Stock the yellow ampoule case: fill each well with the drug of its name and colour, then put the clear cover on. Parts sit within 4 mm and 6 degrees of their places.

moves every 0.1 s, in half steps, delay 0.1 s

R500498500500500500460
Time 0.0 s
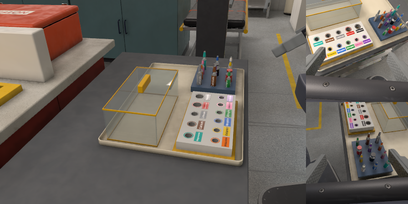C531 R581559508463556426408492539110e652491502 L570554398450566556570493571110e673496348

R489500495499502502460 L502500499
R472502489501506504460 L507498496
R446502479500514506460 L511498491
R419502469499520510460 L517500486
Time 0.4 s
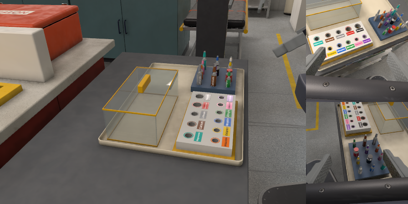C531 R577560507460556427410490542085e651492502 L571554398450566556570493571110e674496348

R401500460497526511460 L522500484
R395498453495530511461 L527500479
R402496449491532508500 L530500476
R406496446490536505500 L535498473
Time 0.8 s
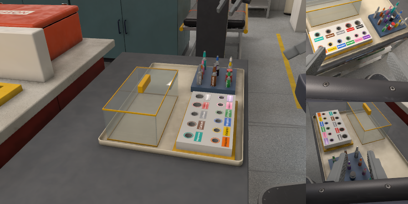C531 R556560498443550435420485559029e650492504 L576554394450566556570493571110e679497348

R420498448489536501500 L536498471
R430502447486538498500 L538500470
R446506450487536494500 L540500470
R460512452488534490500 L541500469
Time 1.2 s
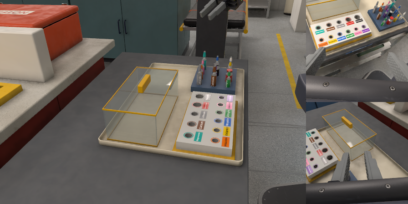C531 R539560487428545448438492578026e647493506 L583554388450566556570493571110e688500348

R472516456489534488500 L541500467
R482522457490534486500 L541500467
R496528459491534483500 L541498469
R507534462493532481500 L538498470
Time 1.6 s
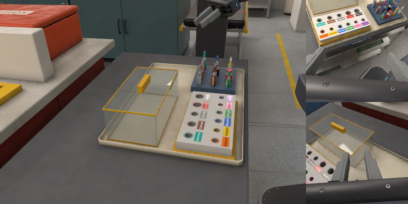C531 R533564477421549463459504591026e645493508 L592554380450566556570493571110e698505349

R517536465496532480500 L535500473
R526538470498530479500 L531500474
R537542476501528477500 L528500477
R548546479503528476500 L525500480e523516501
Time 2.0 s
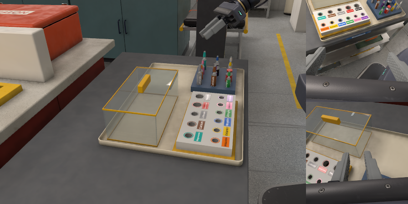C531 R538574469424562482485511598026e641493508 L600554374450566556570493571110e706510352

R557544484505528476500 L521500486
R562542489509526476500 L516498490
R562536496511524478500 L508498494
R556530500512520481500
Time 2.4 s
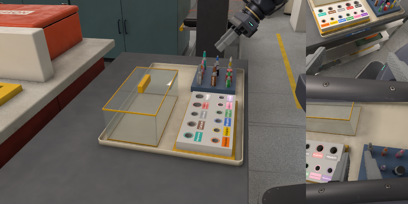C531 R549582467432574497504507600026e639493508 L603554372450566556570493571110e709512352

R546522501508514486500
R533514502507510490500
R518506501504506495500 L502500501
hold
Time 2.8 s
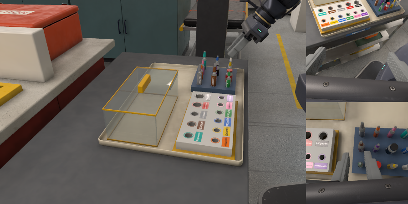C531 R558586467440579509515500599026e637494508 L603554371450566556570493571110e709512352

R501502502
hold
hold
R499510502
